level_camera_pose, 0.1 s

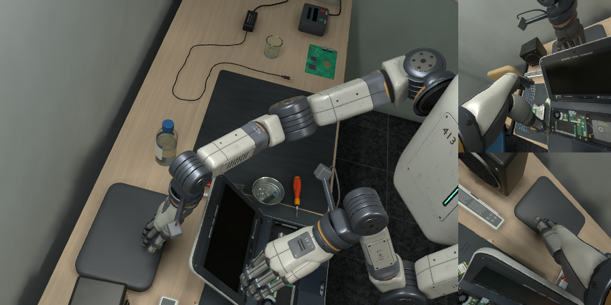R 58 949 499, 55 83 -11, -82 56 15, 30, tips 56 104 74, 27 144 97, 2 155 100, -18 145 98, -40 123 85. L 212 850 399, 0 100 0, 94 0 33, 96, tips 15 12 123, 21 -106 124, 4 -106 125, -13 -107 122, -28 -104 102. Camera 1021, 12 78 61, 99 -15 0
R515737375555583489418556515030t500500500i500500500m500500500r500500500l500500500 L553713350500600500594500533096t500500500i500500500m500500500r500500500l500500500

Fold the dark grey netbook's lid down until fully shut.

R516739376560579489422561514028i500499501m506497504l500501499
